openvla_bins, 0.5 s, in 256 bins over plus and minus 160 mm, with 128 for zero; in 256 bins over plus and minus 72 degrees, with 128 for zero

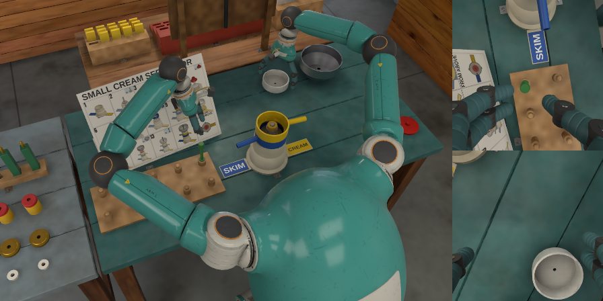R 184 -262 1503, -11 69 72, -77 -51 37, 118, tips 0 -68 145, 12 66 147, -12 67 147. L -81 -78 1263, 24 55 80, 17 79 -59, 30, tips 0 24 146, 12 -23 146, -12 -23 147. Base. Camera 1174, 2 -60 -80

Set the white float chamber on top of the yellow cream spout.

138 91 206 138 135 123 239 128 128 128 128 128 128 128 128 128 128 128 128 128 128 128 61 128 128 128 128 128 128 128 128 128 128 128 128
